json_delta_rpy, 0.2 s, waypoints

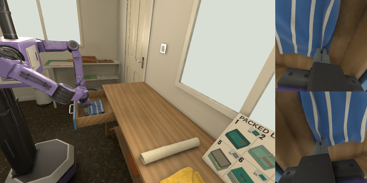R 412 -41 695, 14 0 -99, 99 -2 14, 4. L 413 136 693, 13 0 -99, -99 1 -13, 5. Base. Camera 394 -1015 1357, 40 81 -43, 91 -41 9

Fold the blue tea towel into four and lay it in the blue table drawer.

{"right": {"position": {"x": -0.9, "y": -0.1, "z": -1.8}, "grip": 0.19}, "left": {"position": {"x": -0.3, "y": 0.5, "z": -1.3}, "grip": 0.19}}
